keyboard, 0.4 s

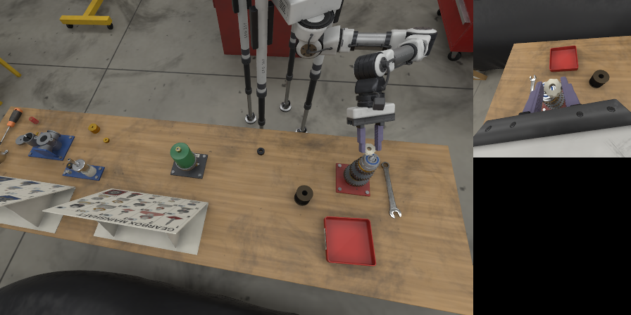R 323 663 322, 8 65 -76, -100 1 -10, 34. Base. Camera 1715, -9 90 42, 99 10 0

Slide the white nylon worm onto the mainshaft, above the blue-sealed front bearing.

> d24 f8 s12 x34
